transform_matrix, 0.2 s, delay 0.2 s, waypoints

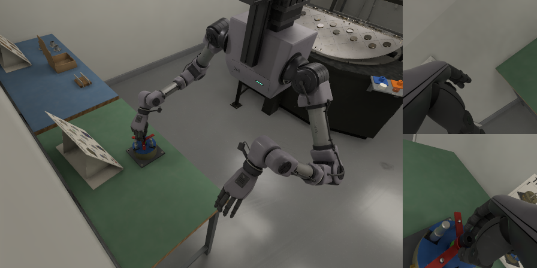R 401 -396 141, 1 0 -100, 89 46 1, 29, tips 15 25 124, 22 69 126, 5 69 126, -11 40 66, -27 38 59. L 440 269 409, 0 0 -100, -100 0 0, 96, tips 15 12 123, 26 -105 124, 5 -106 125, -16 -106 122, -40 -102 103. Base. Camera 845 500 1193, -49 -48 -72, -74 67 5
right matrix: -0.461 0.887 0.014 0.401 0.887 0.461 0.001 -0.396 -0.006 0.013 -1.000 0.141; gripper: 0.029; thumb: 0.015 0.025 0.124; index: 0.022 0.069 0.126; middle: 0.005 0.069 0.126; ring: -0.011 0.040 0.066; little: -0.027 0.038 0.059
left matrix: 0.000 -1.000 -0.001 0.440 -1.000 0.000 -0.001 0.269 0.001 0.001 -1.000 0.409; gripper: 0.096; thumb: 0.015 0.012 0.123; index: 0.026 -0.105 0.124; middle: 0.005 -0.106 0.125; ring: -0.016 -0.106 0.122; little: -0.040 -0.102 0.103
base: 0.000 0.000 0.000

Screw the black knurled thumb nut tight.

right matrix: -0.976 0.217 0.006 0.401 0.217 0.976 0.029 -0.396 0.000 0.030 -1.000 0.144; index: 0.022 0.068 0.126; middle: 0.005 0.068 0.126
left matrix: 0.000 -1.000 0.000 0.441 -1.000 0.000 -0.001 0.269 0.001 0.000 -1.000 0.409
